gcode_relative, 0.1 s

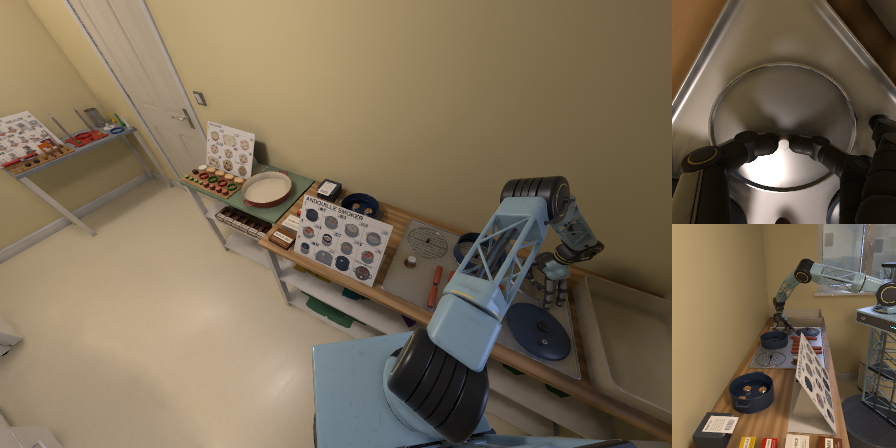R 383 -748 10, -1 1 -100, -100 -4 1, 11, tips 0 -19 157, 30 113 166, 0 16 160, -30 114 166. Base. Camera 18 193 933, 66 -9 -74, -13 -99 0

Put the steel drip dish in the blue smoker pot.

G91 G1 X0.0 Y0.0 Z0.0 A0.0 B0.0 C0.0 S0.0
M100 (index) 0.0 11.5 -8.3
M100 (ring) 0.0 11.9 -8.2
